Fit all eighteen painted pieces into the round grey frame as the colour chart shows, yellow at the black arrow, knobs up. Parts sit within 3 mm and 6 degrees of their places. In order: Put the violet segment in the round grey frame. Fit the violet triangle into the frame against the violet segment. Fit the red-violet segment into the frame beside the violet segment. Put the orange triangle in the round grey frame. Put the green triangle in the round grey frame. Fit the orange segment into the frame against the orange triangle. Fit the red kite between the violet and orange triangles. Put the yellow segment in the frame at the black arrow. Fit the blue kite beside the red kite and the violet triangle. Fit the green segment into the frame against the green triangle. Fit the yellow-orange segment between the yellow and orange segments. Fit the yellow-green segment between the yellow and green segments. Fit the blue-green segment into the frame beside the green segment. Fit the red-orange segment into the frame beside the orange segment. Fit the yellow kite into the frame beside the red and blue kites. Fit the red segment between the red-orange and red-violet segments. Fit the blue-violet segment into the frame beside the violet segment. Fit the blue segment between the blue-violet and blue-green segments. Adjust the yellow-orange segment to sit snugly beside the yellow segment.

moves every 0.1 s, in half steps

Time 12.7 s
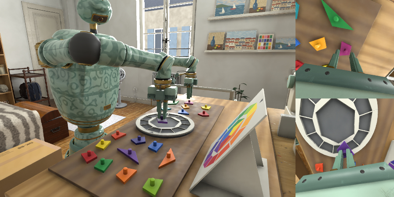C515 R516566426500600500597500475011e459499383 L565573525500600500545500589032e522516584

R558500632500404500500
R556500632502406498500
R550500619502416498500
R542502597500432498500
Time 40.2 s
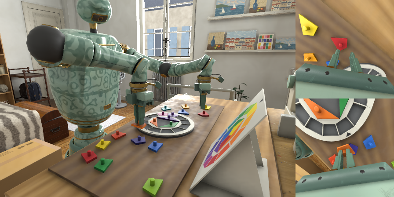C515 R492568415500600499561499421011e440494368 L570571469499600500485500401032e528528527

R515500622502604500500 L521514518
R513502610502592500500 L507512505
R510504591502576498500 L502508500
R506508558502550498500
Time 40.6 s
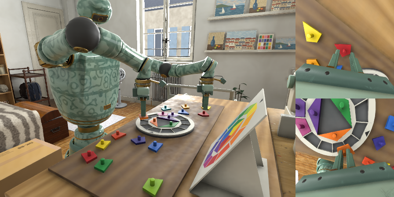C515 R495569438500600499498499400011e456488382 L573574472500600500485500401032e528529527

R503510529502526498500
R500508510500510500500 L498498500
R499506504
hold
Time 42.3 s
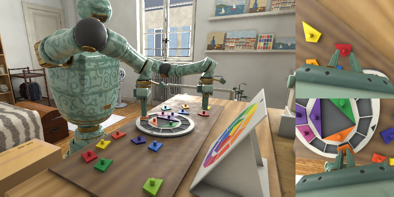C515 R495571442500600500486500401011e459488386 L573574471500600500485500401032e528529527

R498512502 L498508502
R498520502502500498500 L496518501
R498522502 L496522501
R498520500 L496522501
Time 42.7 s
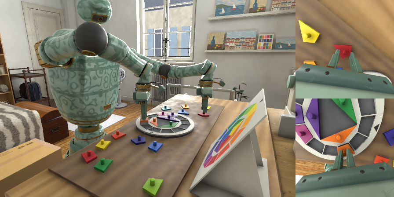C515 R495575442500600501486501401011e460491385 L573578472500600500485500401032e527530528

R498516500 L498518502
R498512502 L500510500
R498510502
R500508502
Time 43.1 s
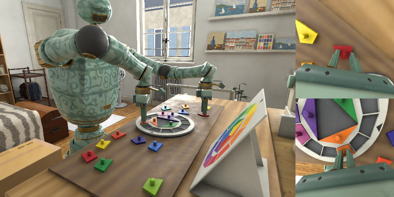C515 R495578442501600501486501401011e460493385 L573580471500600500485500401032e526531527

R500504500
hold
hold
hold
R500500502500500500521 L500500502500500500468
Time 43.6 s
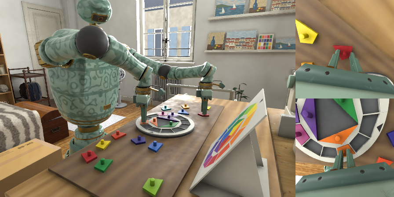C515 R495578442500600500486500401011e460493385 L573580472500600500485500401031e526531528

hold
hold
L498498500
R498494500 L498492500
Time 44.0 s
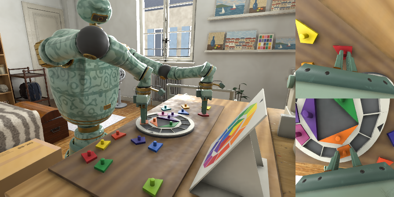C515 R495578442500600500486500401032e460493385 L573580472500600500485500401011e526532528

R498488500 L498480500
R498478498500498500500 L498466500500498500500
R497468495500496500500 L494454499
R487466483500482500500 L477452492500490502500
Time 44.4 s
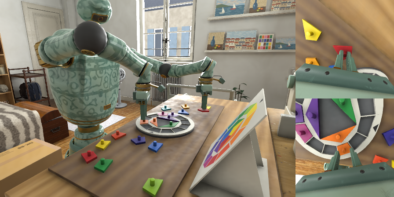C515 R495573441500600501489501401032e459490385 L572572471500600500487500401011e528529528

R470472464500460500500 L451460481500476502500
R452482439500436500500 L422474468502462502500
R437492418500414500500 L398488458502450502500
R429500406498400502500 L383498451502442502500
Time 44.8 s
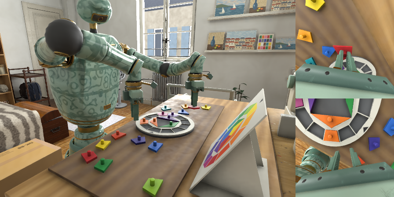C515 R484570427500600501541501409032e446491373 L554568464501600500518500402011e528528530

R426500404498396502500 L377500448501438504500
R426500404498396502500 L377500450501438504500
R426500402498396500500 L377500450499440504500
R429502408498404502500 L385502451500444502500e493490460
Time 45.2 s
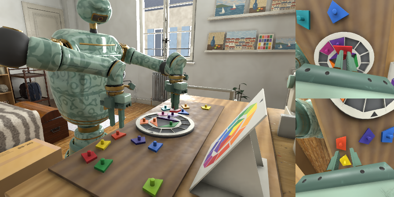C515 R468570406501600501593500463032e419497360 L529568453500600500559499419011e528526526

R437506420498414502500 L398502458502448502500e492492456
R454510441498436502500 L424506468500462502500
R472514465498462502500 L454510482500478502500
R489512484500482502500 L479510492500490502500
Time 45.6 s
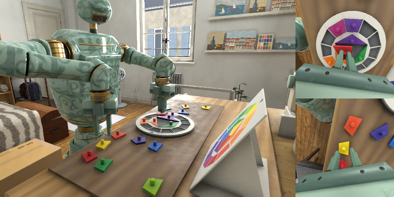C515 R460572396500600500600500503032e400501358 L515569447500600500576500436011e527525519

R497510495 L494508499
R498506500 L500506500
L500502500
R500500500
hold
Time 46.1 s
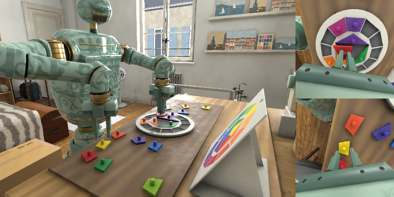C515 R460573395500600500600500504032e399502358 L515570447500600500577500436011e526526519

hold
hold
R496510501 L500510500
R494520501 L500522500
R496524499 L500524500
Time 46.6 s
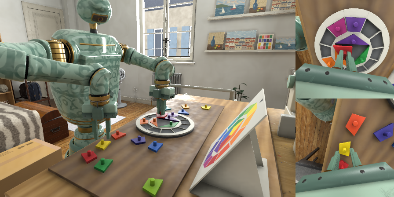C515 R459576395500600500600500504032e399503358 L515573447499600500577501436011e526528519

R498522500 L500518500500500498500
R498516500 L500514500
R498508500 L500512500
R500504500 L500510502
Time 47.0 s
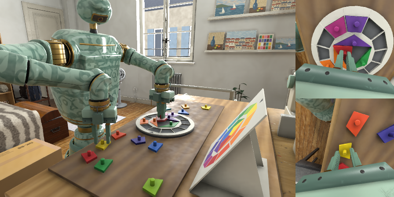C515 R459579395499600500600501504032e400504358 L515576447500600500577500436011e525530519

L500508502
hold
hold
hold
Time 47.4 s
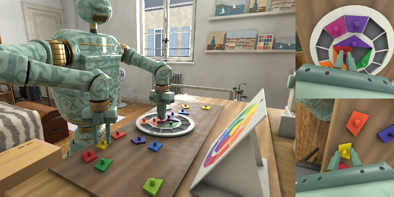C515 R459580395500600500600500504032e400504358 L515578447500600500577500436011e524531519

R498498500500500500468 L498498502500500500521
hold
R500498502
L500500500
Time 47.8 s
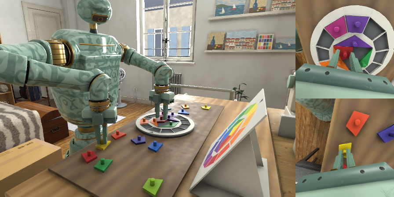C515 R459579395500600500600500504011e400504358 L515577447500600500577500436032e524531519

R500492500 L500496500
R500480500 L498488500
R500466502498502498500 L500478502
R503454505500504500500 L503472505
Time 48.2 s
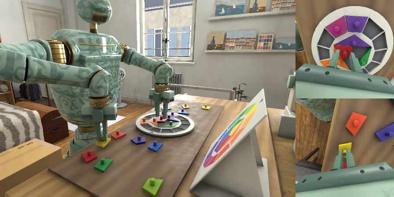C515 R459576395500600500600500503011e399503358 L515575447500600500577500436032e525529519

R518454511500520500500 L515472517
R541462521500544500500e551470501 L532476536
R563474535500568500500 L551484558
R583486547500590500500 L568492575e515504576
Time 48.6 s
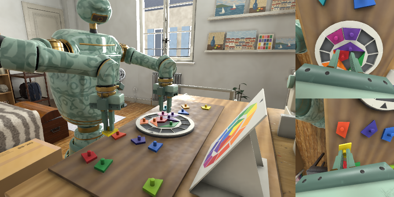C515 R467567399500600500596500473011e409497358 L522570454501600500577500436032e529525526

R594496553500602500500 L576498585500500502500
R598500556500608498500 L580502587
R600500556500610498500 L575502582
R598500556500610498500 L564504574
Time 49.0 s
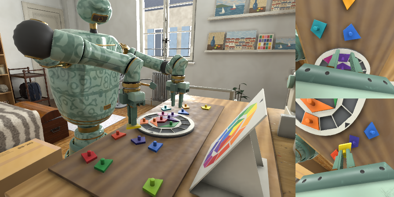C515 R488567411499600499549500413011e435492366 L539571472499600500577500436032e530527544

R592500553500602498500 L549508555
R581504545500590498500 L529512533
R561508533501568496500 L512512514
R535510518501542496500 L504510503
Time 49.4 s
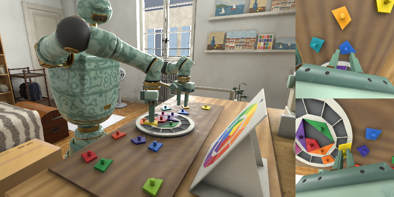C515 R505568420499600500486499401011e452489378 L546573480499600500577501436032e530528551

R515510509500518498500 L500506500
R504510503500506500500
R500506500
hold
